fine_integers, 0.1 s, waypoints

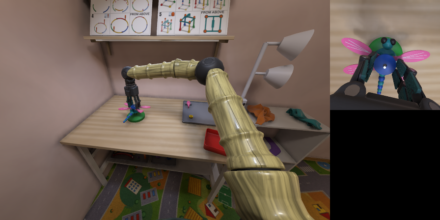R 880 -41 111, -1 0 -100, -66 -75 0, 52. Base. Head -19 33. Camera 134 -29 531, 79 -27 -55, -32 -95 0
87987,-4141,11084,29398,-11029,-82,5235,0,0,0,-3305,5799

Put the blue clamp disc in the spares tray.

87977,-3943,11054,29392,-11025,-67,4276,1,2,-4,-3134,5801
